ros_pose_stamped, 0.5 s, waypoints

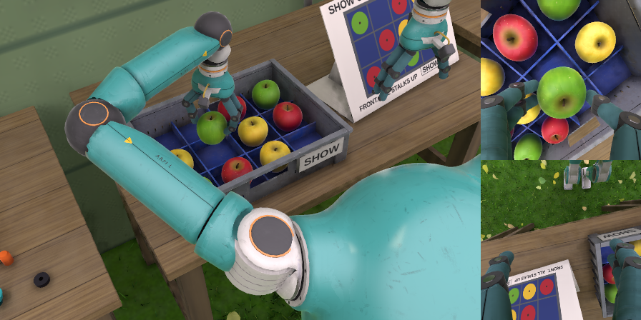R 352 -199 229, 0 0 -100, 0 100 0, 126, tips 0 -75 146, 12 74 147, -12 74 147. L 511 187 127, 6 9 -99, 57 81 11, 61, tips 0 41 146, 12 -37 147, -12 -37 147. Base. Camera -290 366 852, 66 -20 -72, -34 -94 -6
right_pose: {position: {x: 0.3524, y: -0.1988, z: 0.2294}, orientation: {x: 0.000, y: 1.000, z: 0.000, w: 0.000}}
right_gripper: {position: 0.1261}
right_thumb: {thumb_x: 0.0000, thumb_y: -0.0749, thumb_z: 0.1456}
right_index: {index_x: 0.0115, index_y: 0.0737, index_z: 0.1467}
right_middle: {middle_x: -0.0115, middle_y: 0.0737, middle_z: 0.1467}
left_pose: {position: {x: 0.5110, y: 0.1869, z: 0.1270}, orientation: {x: 0.301, y: 0.952, z: 0.051, w: 0.013}}
left_gripper: {position: 0.0613}
left_thumb: {thumb_x: 0.0000, thumb_y: 0.0413, thumb_z: 0.1455}
left_index: {index_x: 0.0115, index_y: -0.0370, index_z: 0.1467}
left_middle: {middle_x: -0.0115, middle_y: -0.0374, middle_z: 0.1468}
base: {forward: 0.0000, left: 0.0000, turn_left: 0.000}

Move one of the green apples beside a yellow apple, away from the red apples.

right_pose: {position: {x: 0.3525, y: -0.1986, z: 0.2293}, orientation: {x: 0.000, y: 1.000, z: 0.000, w: 0.000}}
right_index: {index_x: 0.0115, index_y: 0.0736, index_z: 0.1468}
left_pose: {position: {x: 0.5688, y: 0.2694, z: 0.1514}, orientation: {x: 0.301, y: 0.952, z: 0.050, w: 0.012}}
left_gripper: {position: 0.0465}
left_thumb: {thumb_x: 0.0000, thumb_y: 0.0276, thumb_z: 0.1436}
left_index: {index_x: 0.0115, index_y: -0.0261, index_z: 0.1447}
left_middle: {middle_x: -0.0115, middle_y: -0.0269, middle_z: 0.1450}
